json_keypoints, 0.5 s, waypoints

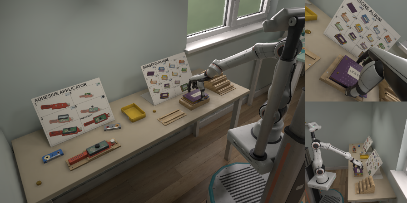R 523 235 65, 4 1 -100, 95 30 4, 76, tips 21 0 177, 21 129 178, 9 64 89, -14 61 80, -31 59 72. Base. Camera -716 944 924, 80 -25 -54, -32 -95 -4
{"arm": {"points": [518.8, 233.5, 184.8, 477.7, 220.5, 63.0, 568.9, 248.8, 66.7], "thumb": [21.3, -0.3, 176.8], "index": [21.4, 129.1, 178.4], "middle": [9.1, 64.1, 88.9], "ring": [-14.1, 60.8, 79.5], "little": [-31.1, 59.0, 72.3]}, "base": [0.0, 0.0, 0.000]}

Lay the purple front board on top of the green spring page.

{"arm": {"points": [519.1, 233.0, 185.3, 474.2, 219.3, 63.3, 573.2, 250.0, 67.5], "thumb": [21.2, -6.8, 176.9], "index": [21.4, 137.7, 178.4], "middle": [9.1, 63.2, 91.9], "ring": [-14.1, 59.8, 81.5], "little": [-31.1, 58.0, 74.3]}, "base": [0.0, -0.1, 0.000]}
